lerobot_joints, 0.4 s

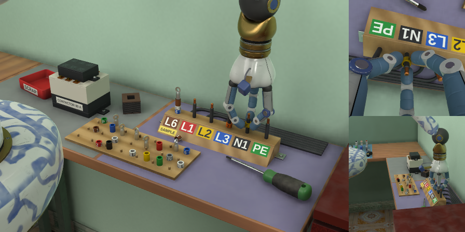R joints 16 57 0 79 0 45 -95, 593 -153 778, 0 0 -100, 18 98 0, 14, tips 0 -15 147, 13 7 147, -14 8 147. Torso joints 519. Base. Camera -151 -544 1243, 69 54 -48, 62 -78 1
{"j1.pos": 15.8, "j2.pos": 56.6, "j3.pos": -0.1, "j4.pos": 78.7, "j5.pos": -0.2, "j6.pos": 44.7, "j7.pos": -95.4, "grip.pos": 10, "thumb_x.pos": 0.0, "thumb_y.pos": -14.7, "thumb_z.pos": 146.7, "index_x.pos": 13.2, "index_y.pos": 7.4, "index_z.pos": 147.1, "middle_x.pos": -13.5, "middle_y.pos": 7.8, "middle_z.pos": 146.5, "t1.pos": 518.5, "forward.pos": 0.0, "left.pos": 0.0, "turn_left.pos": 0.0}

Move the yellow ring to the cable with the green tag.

{"j1.pos": 15.9, "j2.pos": 56.4, "j3.pos": 0.0, "j4.pos": 78.7, "j5.pos": -0.3, "j6.pos": 44.9, "j7.pos": -95.8, "grip.pos": 0, "thumb_x.pos": 0.0, "thumb_y.pos": -8.9, "thumb_z.pos": 145.6, "index_x.pos": 6.3, "index_y.pos": 3.3, "index_z.pos": 144.5, "middle_x.pos": -7.7, "middle_y.pos": 4.4, "middle_z.pos": 144.8, "t1.pos": 518.5, "forward.pos": 0.2, "left.pos": 0.0, "turn_left.pos": 0.0}
